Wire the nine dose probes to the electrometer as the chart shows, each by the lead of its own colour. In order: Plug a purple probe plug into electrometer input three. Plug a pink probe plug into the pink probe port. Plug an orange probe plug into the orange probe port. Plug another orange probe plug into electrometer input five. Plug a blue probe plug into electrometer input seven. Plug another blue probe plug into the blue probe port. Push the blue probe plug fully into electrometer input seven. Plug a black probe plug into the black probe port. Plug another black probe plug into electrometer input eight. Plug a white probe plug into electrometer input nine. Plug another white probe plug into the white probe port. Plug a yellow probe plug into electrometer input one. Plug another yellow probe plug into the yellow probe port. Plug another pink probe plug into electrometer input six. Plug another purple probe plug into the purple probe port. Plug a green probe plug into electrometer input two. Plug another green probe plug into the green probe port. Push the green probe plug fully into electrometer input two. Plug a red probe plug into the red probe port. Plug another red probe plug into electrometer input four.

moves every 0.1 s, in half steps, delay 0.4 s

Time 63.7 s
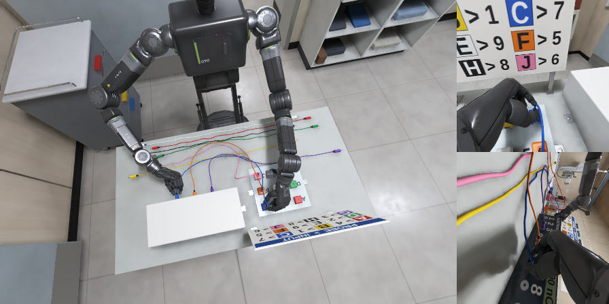C569 R427739294517555418598500520003t515534624i515561625m506544574r490540566l479539560e356678385 L532729278449584480463500593002t515465625i516441626m506456574r490459566l479461559e550697389

Rt500505498i500495498l500500499 Lt500493500i501508498
Rt501511497i502490497m500500498r500500499l500500498 Lt500496499i500506499
Rt501516495i502487495m500500497r500500497l500500497 Lt500491497i501511497m500500499r500500499l500500499
Rt501516495m500500497 Lt501490496i502513496m501500497r500500497l500500498
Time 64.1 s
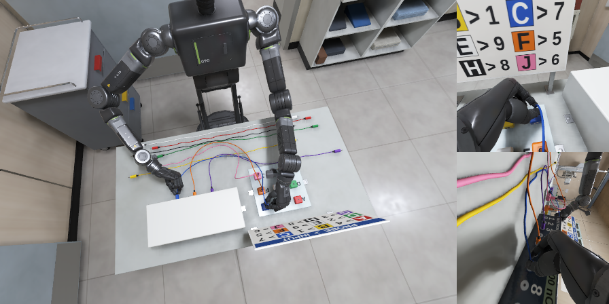C569 R427739294517555418598500520000t515537625i516556626m506544574r490540566l479539560e356678385 L532729278449584480463500593000t515461625i517445627m506456574r490459566l479461559e550697389

Rm500500497r500500497l501500497 L502502502l500500497
R503496496m500500497r500500497 L502506502m500500497r500500497
R504496493m500500497l501501497 L501510504m500500497r500500497l500500498
R505496487m500500497r500500497 L501516504m500500497l500499498
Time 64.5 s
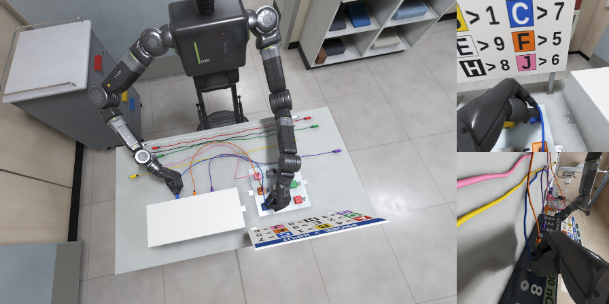C569 R427739294517555418598500520000t515538625i516555626m506544572r490540564l479539558e356678385 L532729278449584480463500593000t515461626i516446626m506456574r490459565l479461559e550697389

R506494479 L503522505m500500497r499499498
R505494475m500500497r499500497l500500498 L503528505t500488496l500499498
R506494471 L504534503t500487496i501513496m500500498r500499498
R507492467m500500497r499501498l500501498 L504540503t501486495i502514495m500499498r500499498l500499498
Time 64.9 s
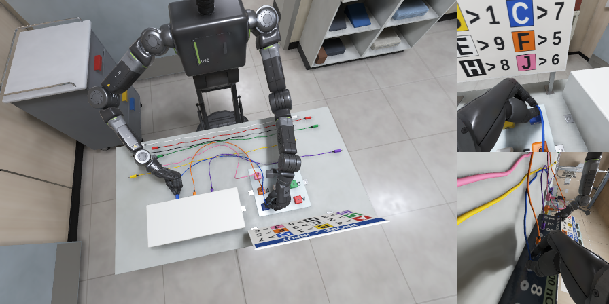C569 R428739294517555418598500520000t515539625i516555626m506544568r491540561l480539555e357678384 L532729278449584479463501593000t516461625i517447626m506456570r490459561l479461556e550697389

R508492463 L505546503t500485495i502515495m500500497r500499498
R508494461 L507550506
R507490457m500501499r500501499l500501499 L509540504t498488496m500500498r500499498l500499498
L509540504
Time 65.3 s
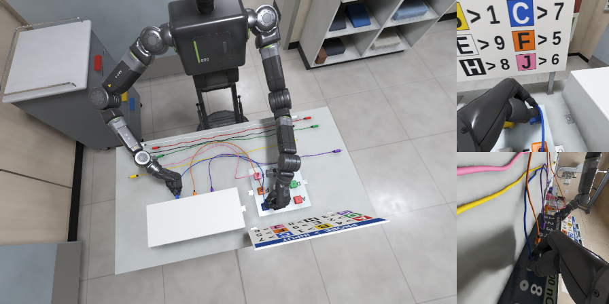C569 R428738292517555418598500521000t517538625i516555626m506544565r490540558l479540552e358678383 L532730278449583478463502593000t516461625i516447626m506456567r490459559l478460554e549697389

Lt498487496i502512495m500499499r500499498
R505490458t497516495r500502499 Lm500499499
Lt498485495i502513495
R504490462t497516495 L513536507t498485495
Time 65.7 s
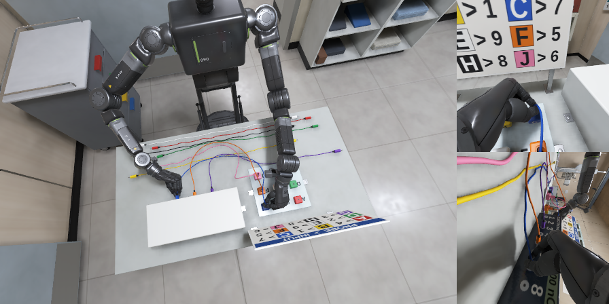C569 R428739291518556419598499521000t519538625i516553625m506544564r490541557l479541552e359679381 L531732278448583478464502593000t518458625i517451625m506456564r490458558l478459552e549697389

R500492482t496510496i501496498m500500502r500499502l500499501 L513518507507498497500t498493497i501505497m500501502r500501502l501501501
R496494501t495499498i499507500m500500504r500498507l501498506 L511500504t497506499i499493500m500502507r500501504l501503503
R498496508t495491499i499513500m500499506r500498506l501498505 L511492504t496514499i498484500m500500508r500504507l500502505e515502507
R499492514t495490499i498514500m500498508l500499504 L511486506t496515499i498482500m500500506r500502508l500501504
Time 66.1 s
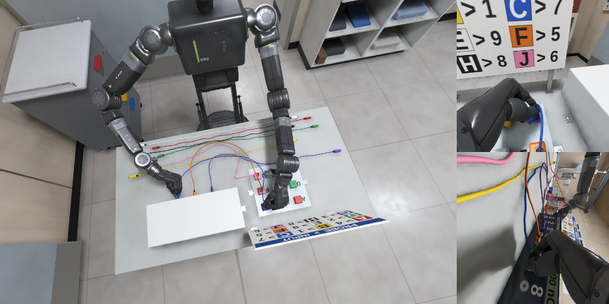C569 R429739291518556419598499522000t520537625i517552625m506545563r490543556l478542551e360678381 L531732278448583478464502593000t518458625i517451625m506455563r490457556l478458551e548697388

R497484522t496490500i499512501m500499506r500500502l500500502 L516478512t496514499i498483499m500500506l500500503
R496474528498502500500t498495500i499504501m500499504r500500502l500500502 L521470515t498506500i499493500
R491466535500508500500t500499500m500500502 L532462523502502492500t500501500i500499500m500500502l501500502
R492462539500516500500r500500502l500500502 L540458531504502482500i500502501r500500501
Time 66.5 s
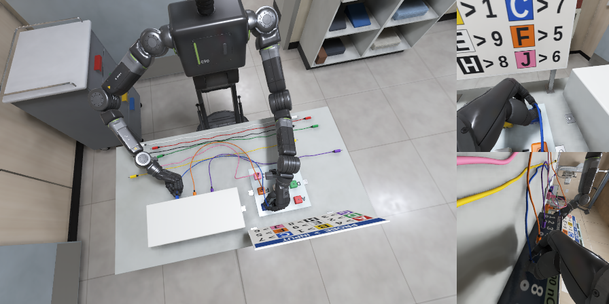C569 R428739291517555418598500520005t517533624i516560625m506545568r490541562l479539556e358678383 L532731278450584480463500593002t517466624i516442625m506456570r490460561l478461555e550697389

R487460542500526500500r500500502 L547456547507502475500t501498500l500500502
R482460547500532500500t500501500 L546460561510504471500
R473462550500534500500e475440519 L544466575511504468500
R465472550500536500500 L538474582509504465500
